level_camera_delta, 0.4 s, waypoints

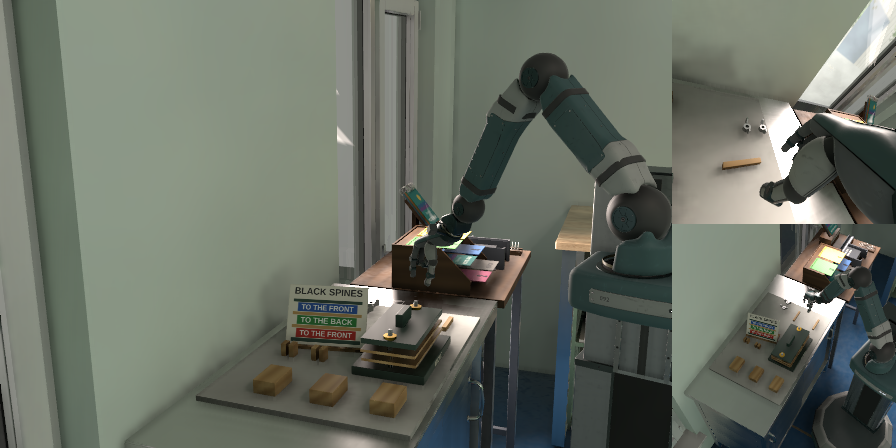R 206 536 1732, -19 98 -4, -42 -4 91, 35, tips 15 12 125, 15 81 126, 6 44 74. Base. Camera 667, 0 22 97, 100 2 0

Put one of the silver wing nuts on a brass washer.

R450531571491532528486t500508500i500490500m500500500 B500500500
